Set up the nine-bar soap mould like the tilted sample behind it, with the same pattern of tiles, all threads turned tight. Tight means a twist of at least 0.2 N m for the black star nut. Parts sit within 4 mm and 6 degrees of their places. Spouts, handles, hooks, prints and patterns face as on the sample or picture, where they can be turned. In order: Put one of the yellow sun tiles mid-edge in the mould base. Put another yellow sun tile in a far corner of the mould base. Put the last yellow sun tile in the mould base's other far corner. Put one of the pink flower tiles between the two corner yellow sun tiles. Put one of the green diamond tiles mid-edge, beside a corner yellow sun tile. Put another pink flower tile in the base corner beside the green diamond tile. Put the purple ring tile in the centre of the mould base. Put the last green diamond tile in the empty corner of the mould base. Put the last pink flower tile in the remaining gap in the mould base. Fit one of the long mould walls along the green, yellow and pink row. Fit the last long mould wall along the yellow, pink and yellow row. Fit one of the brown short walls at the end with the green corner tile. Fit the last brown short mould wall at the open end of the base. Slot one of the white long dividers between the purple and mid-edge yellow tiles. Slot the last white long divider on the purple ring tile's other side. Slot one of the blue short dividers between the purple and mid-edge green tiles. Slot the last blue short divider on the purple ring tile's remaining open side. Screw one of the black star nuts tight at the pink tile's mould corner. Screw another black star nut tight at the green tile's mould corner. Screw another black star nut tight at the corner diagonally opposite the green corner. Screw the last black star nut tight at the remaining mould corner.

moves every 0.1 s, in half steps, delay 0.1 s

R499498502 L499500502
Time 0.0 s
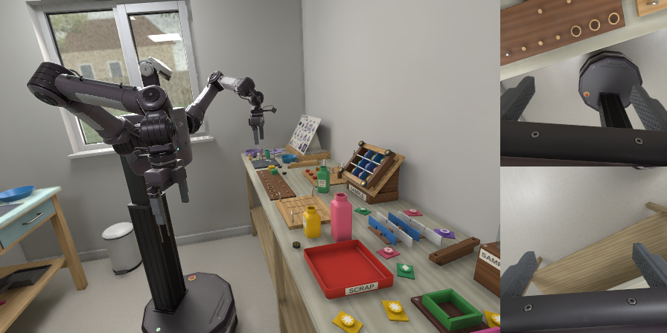C517 R441574402500600500526500597110e370485426 L505567571500600500474500404110e455485626

R496494503 L499494502
R496482503e504484500 L496482503e502484496
R497468501e505468498 L496468503e503468499
R497456501e505458498 L496456503e504458497
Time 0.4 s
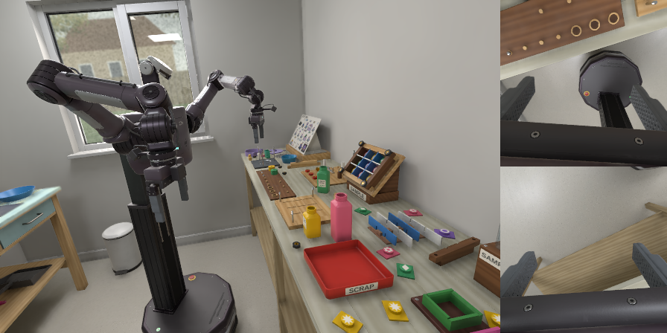C517 R441571402500600500526500597110e370483426 L505564571500600500474500404110e455484626

R496448503e505454503 L499448502e501454494
R498450504e505456503 L499452502e501456494
R499454502e504460500 L497458501e502458496
R499460502e505462498 L496460503e504460497
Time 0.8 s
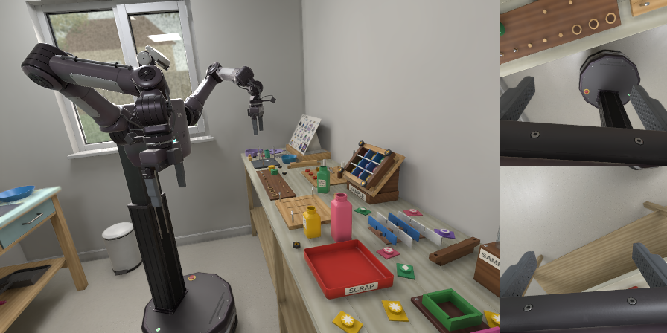C517 R441560402500600500526500597110e370474426 L505554571500600500474500404110e454474626

R499462502e505460498 L499462502e504462497
R496462503e505460498 L499462502e504462497
R496460503e505460498 L496460503e504460497
R499458502e505460498 L496460503e504460497
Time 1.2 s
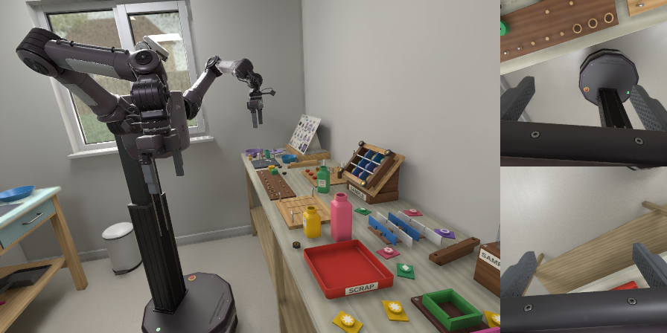C517 R441552402500600500526500597110e370465426 L505545571500600500474500404110e454466626

R499464502e506462496 L498466504e505462498
R496478503e505472494 L499480502e508472497
R496494503
hold
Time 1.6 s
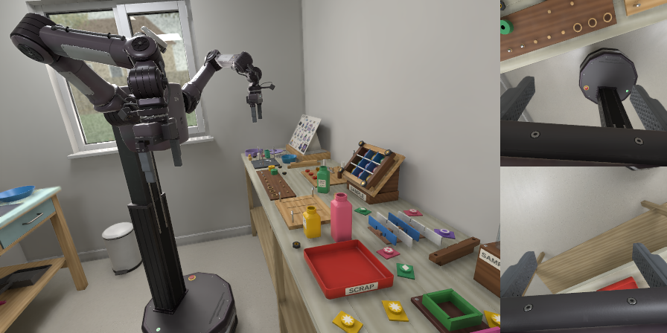C517 R441546402500600500526500597110e370457426 L505539571500600500474500404110e455458626

hold
hold
hold
B500499501
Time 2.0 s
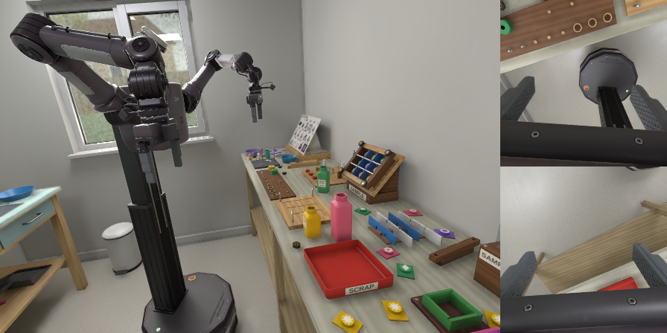C517 R441546402500600500526500597110e370457425 L505540571500600500474500404110e455458626

B500496506
B500491513
B499485521
B499479528
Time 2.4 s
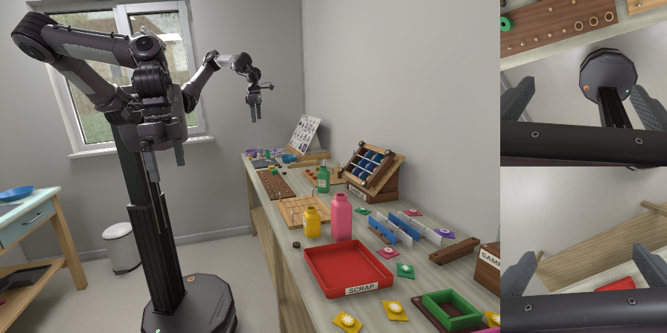C517 R444546402500600500523500597110e372457423 L504540573500600500476500403110e453458626

B500474535
B500469541
B500465547
B500461553
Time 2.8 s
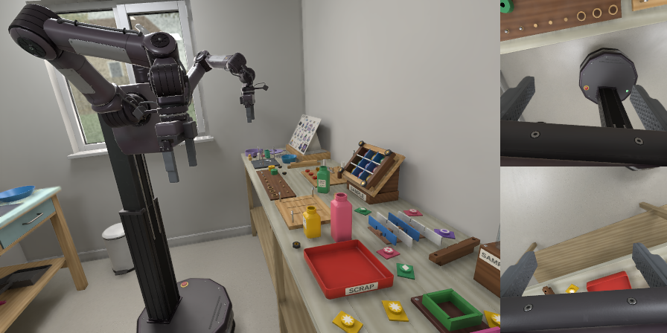C517 R456546398500600500512500599110e381457413 L496540574500600500487500401110e440458622

B500457559
B500454563
B501451567
B502447572
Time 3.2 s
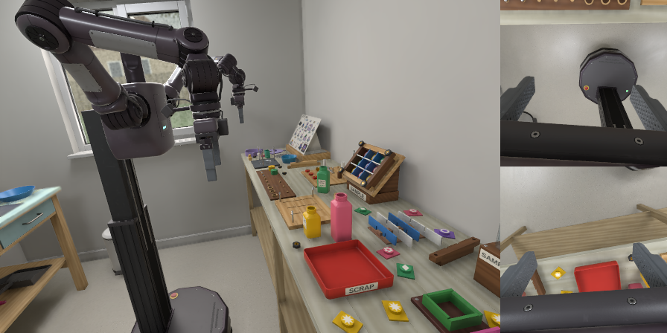C517 R476546395500600500494500600110e399457396 L483540576500600500506500400110e421458613

B502445576
B501443578
B501441580
B502440582
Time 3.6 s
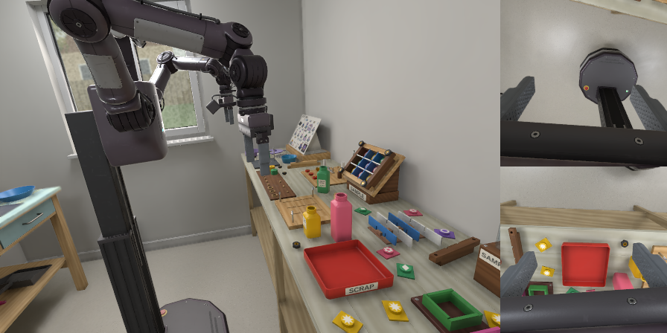C517 R502546396500600500471500596110e427457381 L467540574500600500529500404110e398458596

B502440583
B502440583
B502440582
B502440581
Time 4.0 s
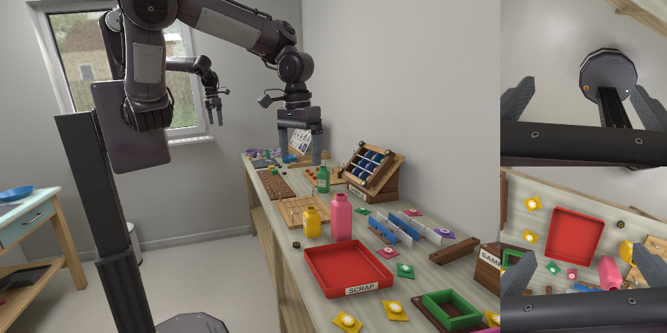C517 R529546405500600500448500585110e460457371 L451539568500600500552500415110e378458573

B501442580
B501444578
B501446574
B501448570
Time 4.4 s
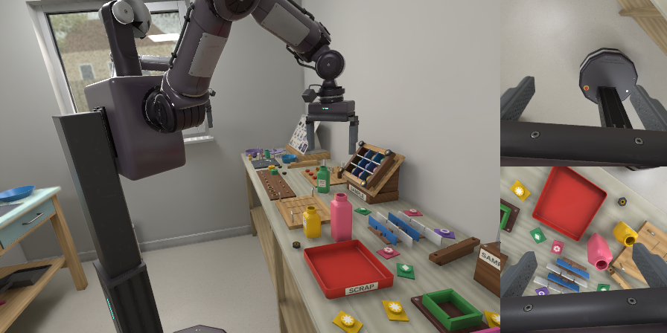C517 R552546419500600500429500570110e494457370 L437539559500600500571500430110e365458545

B501451567
B501455562
B500459557
B500463551
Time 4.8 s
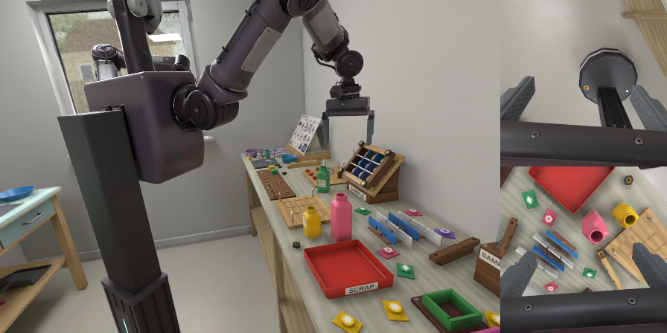C517 R568546435500600500416500554110e522457375 L427539549500600500584500445110e359458520

B500467545
B500471539
B499477532
B499482525
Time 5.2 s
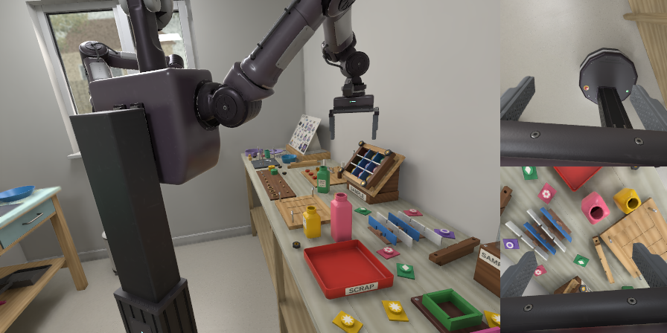C517 R577546448500600500410500543110e540457382 L422539541500600500590500457110e358458503

B500487518
B500492511
hold
hold
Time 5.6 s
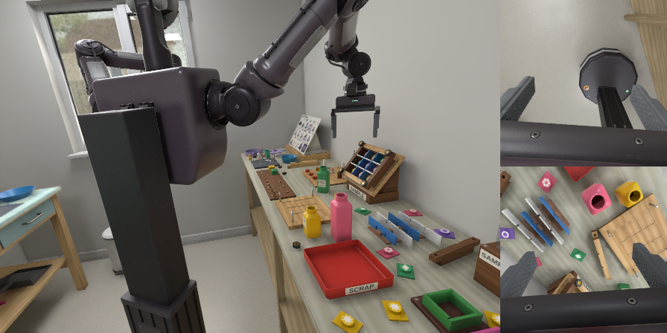C517 R580546452500600500408500538110e547457386 L421539538500600500592500461110e359458496

hold
hold
hold
R499502497
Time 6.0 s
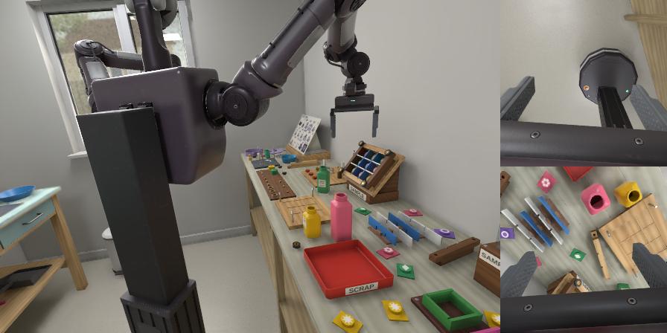C517 R579546452500600500408500539110e547457385 L420540539500600500592500461110e359458496

R499520497
R497544496
R499574493
R502598487500502500460
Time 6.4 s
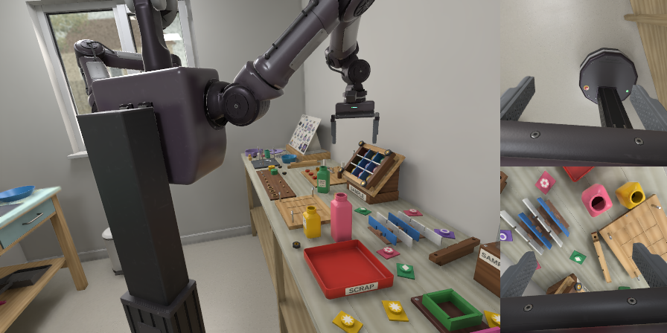C517 R579553452500600500408500539110e549459385 L420540538500600500592500461110e359458496

R509612478500504500460e537546507
R515614465501506498460e532546503
R521604448501510498500e525544490
R529590429501516498500e515536483
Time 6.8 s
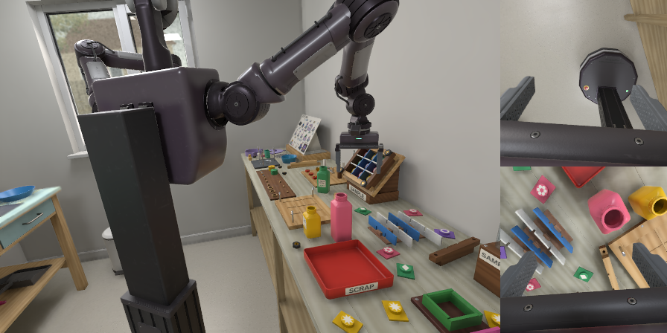C517 R582578446500600500409500542104e556469386 L420540539500600500592500461110e359458496

R536562411501522498460e499514475
R543536396500526500460e487496473
R549514388500532500473e481486475
R548502385500534500500
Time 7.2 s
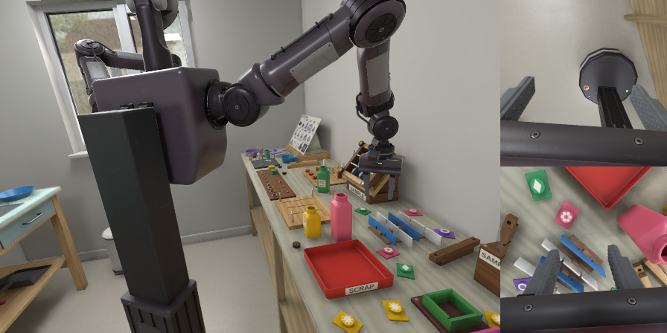C517 R591591426499600500418499557047e556472381 L420540538500600500592500461110e359458496

R548498385501536498500
R548498385499538497500
R550496386498538499500
R550498386500536500500
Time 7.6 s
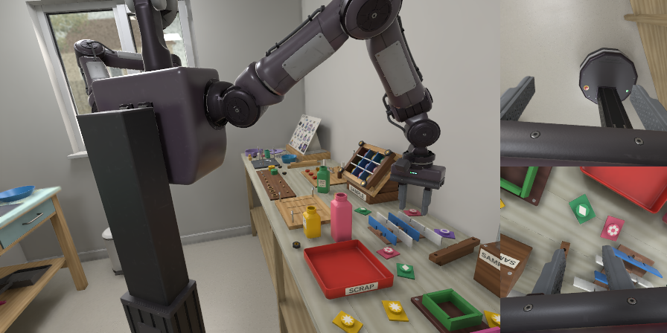C517 R603591401500600500437500578041e552470375 L420539538500600500592500461110e359458496

R550500386500534500500
R547502387498534499500
R546516389498532499500
R546536395500528500500
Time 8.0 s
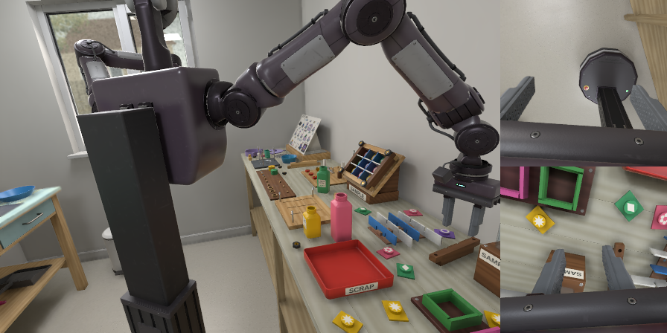C517 R614592377500600500460500592041e552473371 L420539538500600500592500461110e359458496

R538564411500520500500
R530586430499514497500
R518598455499508497500
R508596475498504499500
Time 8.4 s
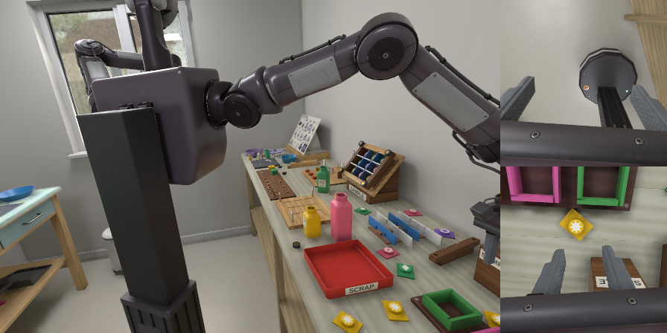C517 R623607359500600500474500596041e558488371 L421539538500600500592500461110e359458496

R500576491
R498548499
R498522499
R496506498501500498500
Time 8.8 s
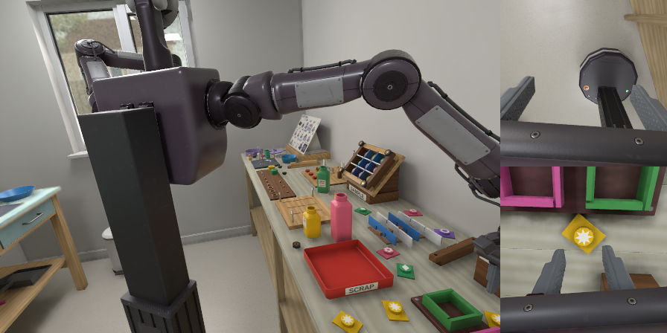C517 R624622357499600500475500597041e563502373 L421540539500600500592500461110e359458496

R496498498
hold
hold
hold
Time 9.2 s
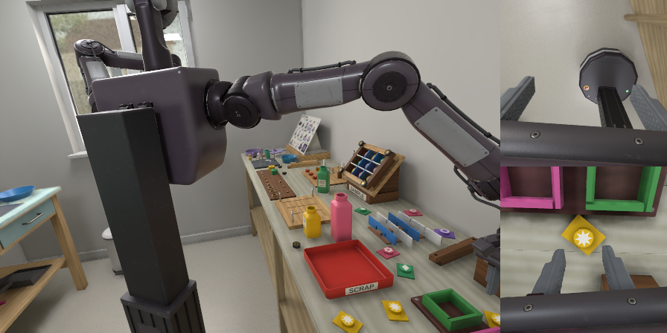C517 R623622357500600500475500597041e563503374 L420539538500600500592500461110e359458496

hold
R495496497
R495496497
hold
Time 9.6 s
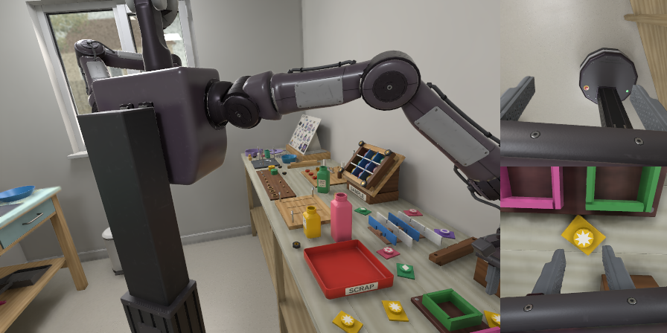C517 R623622356500600500475500597041e563503373 L420540538500600500592500461110e359458496

hold
hold
R497514501
R497532501
R497548501
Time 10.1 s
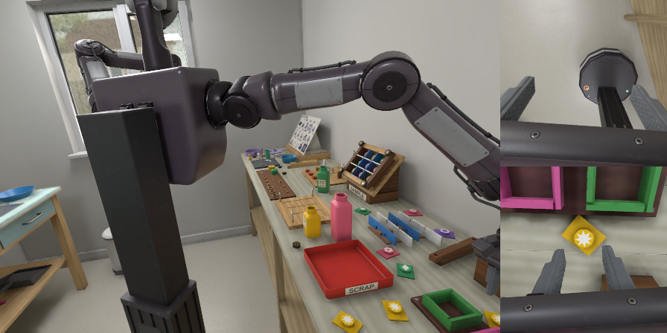C517 R623623356500600500475500597041e563504374 L420539538500600500592500461110e359458496

R498554499500502500500
R496546498
R496530498
R496514498
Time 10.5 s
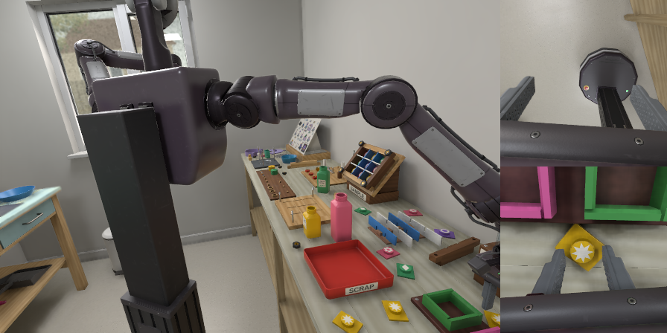C517 R623634357499600500475500597041e564514378 L421539538500600500592500461110e359458496

hold
hold
R498496499
R498498499501500498482
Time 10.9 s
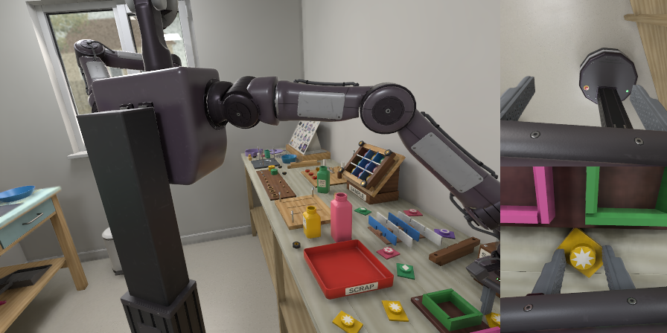C517 R623636357500600500476500597041e565516378 L420539538500600500592500461110e359458496

R498498499
hold
hold
hold
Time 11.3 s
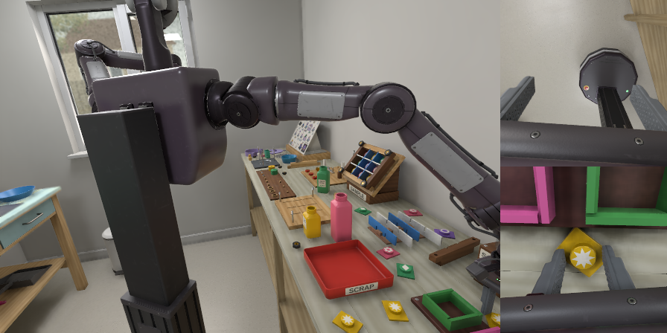C517 R623636357500600500476500597039e565515378 L420539538500600500592500461110e359458496

hold
hold
hold
R498476499
R498450499
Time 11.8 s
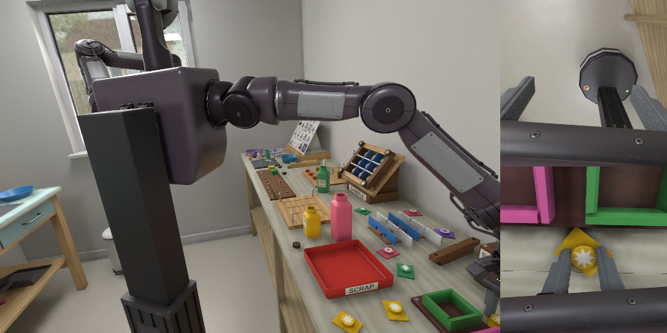C517 R623636357500600500476500597028e565515378 L420540538500600500592500461110e359458496

R496422504
R494410517499498502500
R489418553499496502500
R484440590500492500500
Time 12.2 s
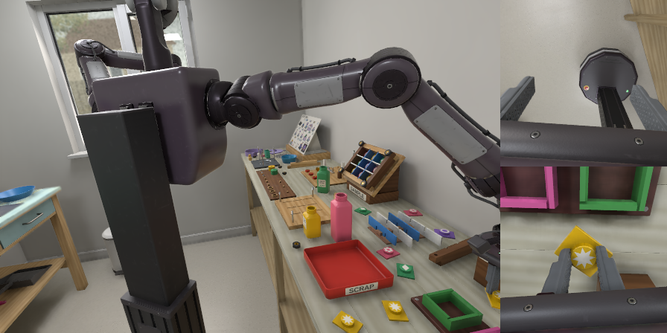C517 R623619360500600500475500597028e562501373 L420539538500600500592500461110e359458496

R481464614500490500500
R478482621501488503500
R474494623501486503500
R470498623500486500500
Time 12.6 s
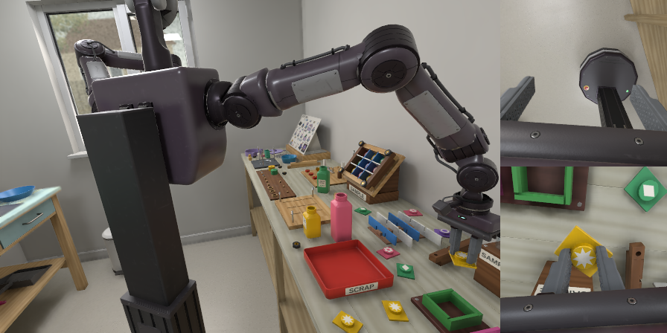C517 R619613385500600500467500594028e561494372 L420540539500600500592500461110e359458496

R466498622501486498500
R462498622500484500500
R460498621500484500500
R458500620502482501500
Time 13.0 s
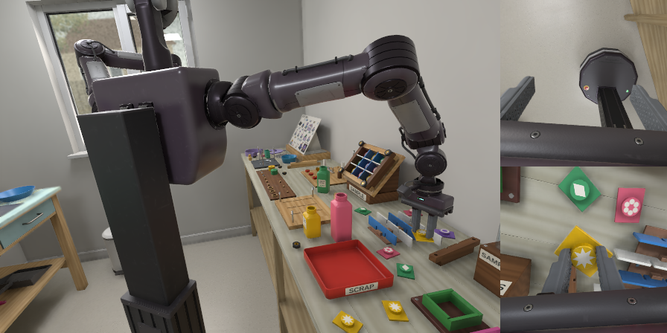C517 R612613412500600500456500590028e563498374 L420539538500600500592500461110e359458496

R454500618502482501500
R451500616500482500500
R447498615500482500500
R443498615500484500500
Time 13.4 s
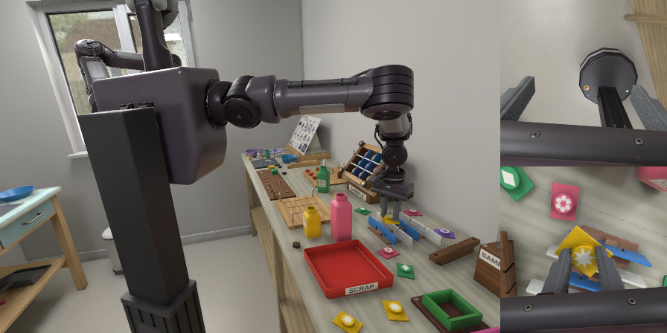C517 R602613438500600500444500583028e566509381 L420540538500600500592500461110e359458496

R441498614500484500500
R439498613500482500500
R436498611500482500500e502548581
R431500606500484500500e502526590
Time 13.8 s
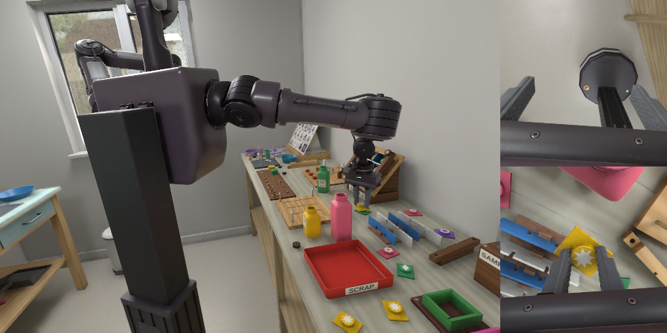C517 R589613464499600500434500575028e568523394 L420539538500600500592500461110e359458496

R429498606501486498500e500508594
R428498605503486499500e496500598
R424504603502488501500e490490605
R425512597500488500500e482488607
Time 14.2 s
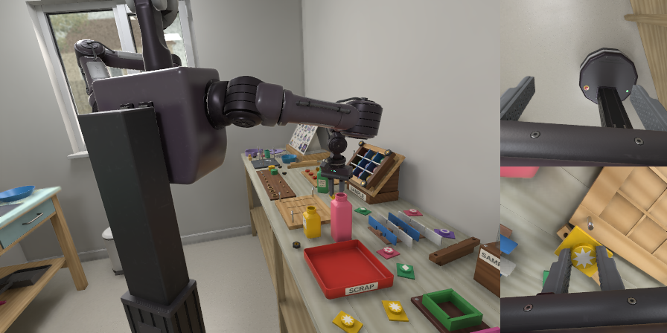C517 R574613487500600500426500567028e568526413 L420539539500600500592500461110e359458496

R432528587501490498500e472504600
R440544571500492500500e464518585
R462546541e470526556
R483538516e479522528
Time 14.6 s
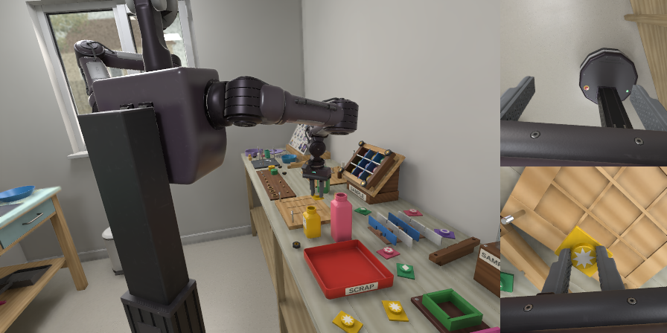C517 R560621505500600499421500562028e562527434 L420540539500600500592500461110e359458495

R496522500
R499506497503500499500
hold
hold
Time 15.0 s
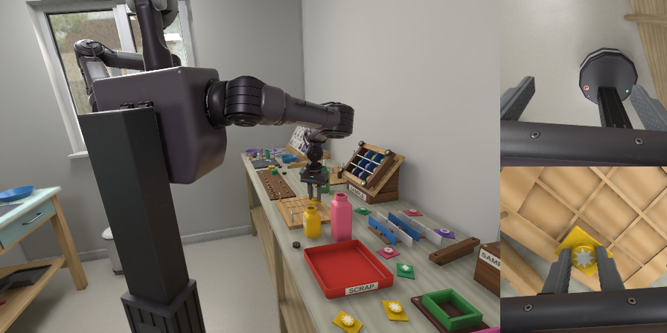C517 R559625506500600500421500561028e560529437 L420539538500600500592500461110e358458495

R496506500
R494514499499500502500
R495520497
R496522498
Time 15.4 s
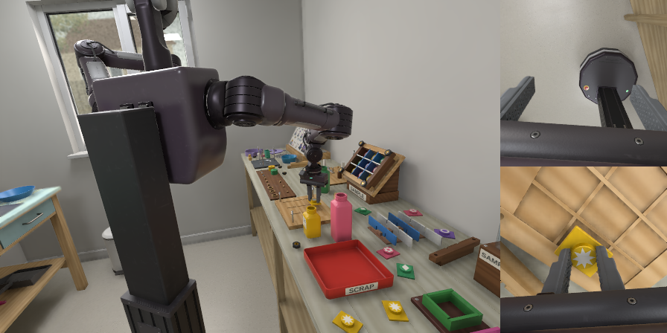C517 R559627507499600500421500562028e559530437 L420540539500600500592500461110e359458496

R499524497
R499520497
R499512497
hold
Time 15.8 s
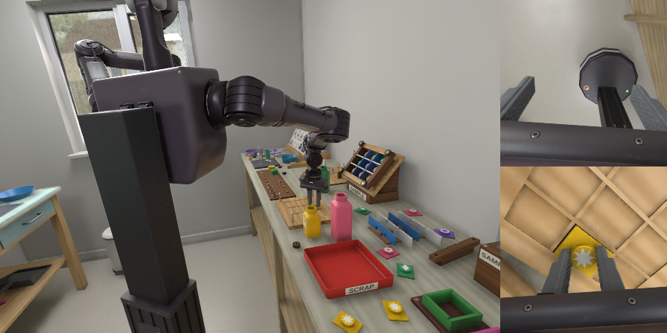C517 R558632507499600500421499562028e558533439 L420540539500600500592500461110e359458495

hold
R499498497500500500514
hold
R499496497
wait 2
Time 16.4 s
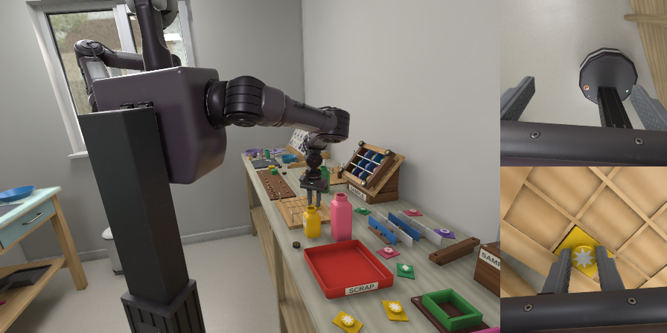C517 R559632506499600500421500562028e558533439 L420540539500600500592500461110e359458496

hold
hold
hold
R499478497
R503458495500498500500
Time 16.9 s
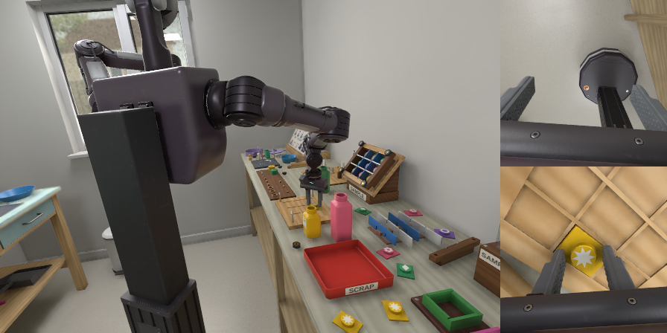C517 R559632506499600500421500562042e558533439 L420540539500600500592500461110e359458495

R523452480500492500500
R548458462500486500500
R574470441500476500500
R593478426500466500500
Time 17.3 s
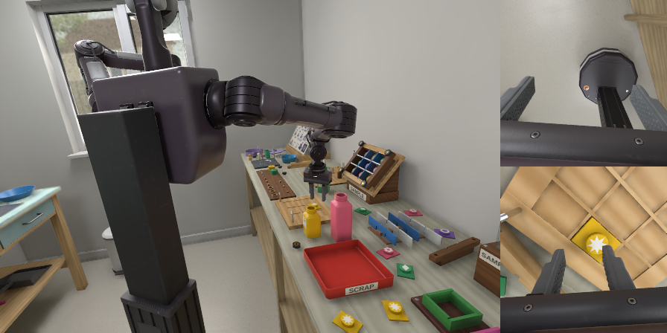C517 R564623503500600500418500557042e562528433 L420540539500600500592500461110e359458495

R597486417500460500500e524470447
R595490413500456500500
R592492410500450500500
R587496407500444500500
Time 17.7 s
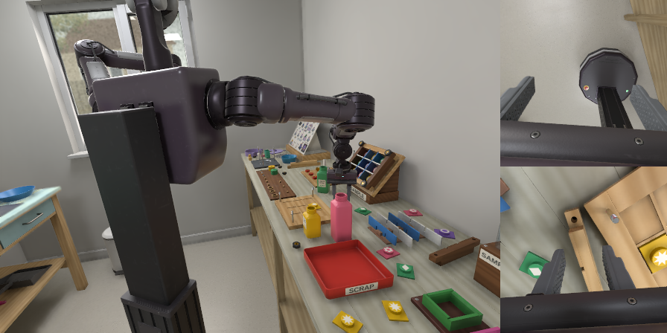C517 R585620485500600500405500531042e568522419 L420539538500600500592500461110e359458495

R582498402500436500500
R577498400500430500500
R567496397501424498500
R555496398501422498500
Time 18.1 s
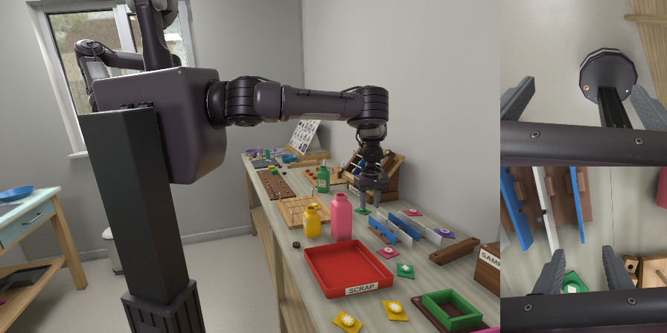C517 R604620464499600500401499484042e569518407 L420539538500600500592500461110e359458495

R542498402500420500500
R529498405500420500500
R517498408501420498500
R505498409500420500500
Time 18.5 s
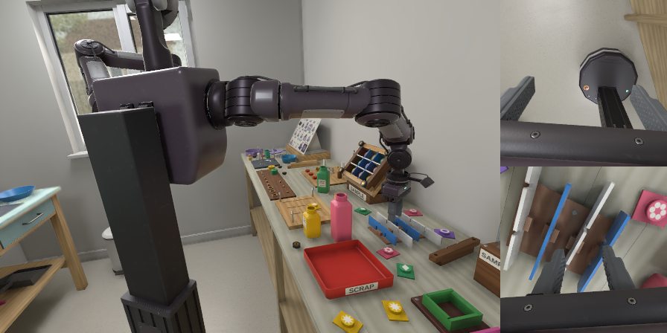C517 R614620443500600500427500431042e569515395 L420539538500600500592500461110e359458496

R495496412500422500500
R486496412500422500500
R476498414500420500500
R464498415500420500500
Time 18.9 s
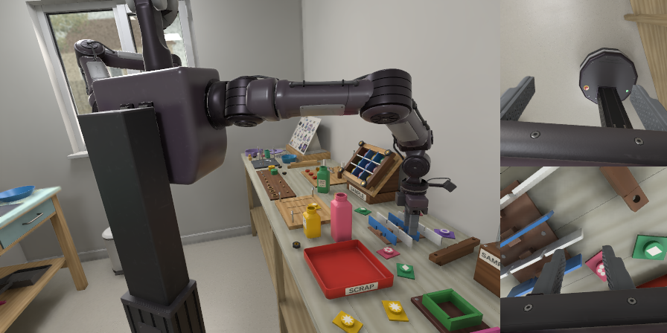C517 R614620423500600500479500402042e566510381 L420539538500600500592500461110e359458496

R451498415500422500500e467476432 Le507500504
R440498414500422500500e461476429
R428498415502420501500
R415498415500422500500
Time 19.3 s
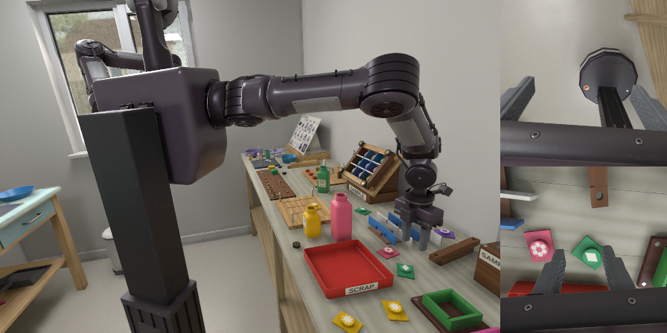C517 R605620405500600500538500407042e559505366 L420539538500600500592500461110e359458496

R403498416500426500500
R396496421500432500500
R394498427500440500500e443452458
R389500431500446500500e444456465
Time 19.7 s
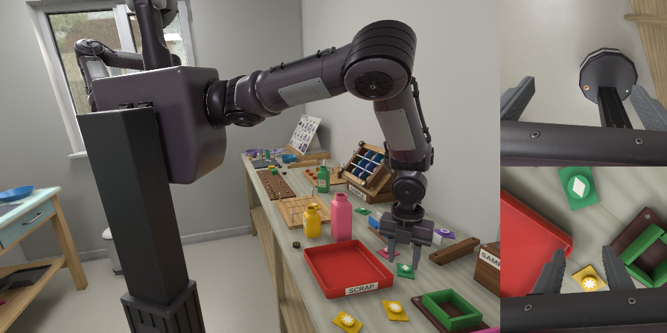C517 R585620386501600500581499442042e547494353 L420539538500600500592500461110e359458496

R388500437502450501500e448456474
R385500440501456503500e456456485
R390504447499464502500
R400506454500470500500e487464507
